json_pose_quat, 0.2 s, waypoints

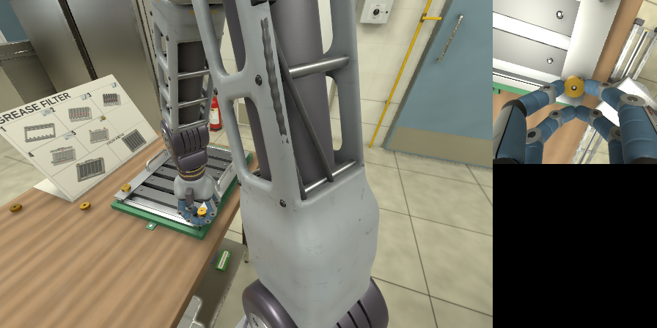R 626 -76 57, 0 0 -100, -77 -64 0, 20, tips 19 -18 146, 18 18 146, -18 7 143, -18 -5 142. Base. Camera 277 126 535, 53 -58 -62, -74 -67 0
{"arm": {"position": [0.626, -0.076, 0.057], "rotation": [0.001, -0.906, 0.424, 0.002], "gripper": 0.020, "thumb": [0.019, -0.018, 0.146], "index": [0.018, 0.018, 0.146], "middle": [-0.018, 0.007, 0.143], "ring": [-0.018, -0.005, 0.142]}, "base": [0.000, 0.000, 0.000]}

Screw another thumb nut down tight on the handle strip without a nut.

{"arm": {"position": [0.636, -0.071, 0.057], "rotation": [0.002, -0.754, 0.657, 0.002], "gripper": 0.006, "thumb": [0.019, -0.017, 0.146], "index": [0.018, 0.017, 0.146], "middle": [-0.018, 0.006, 0.143], "ring": [-0.018, -0.004, 0.142]}}
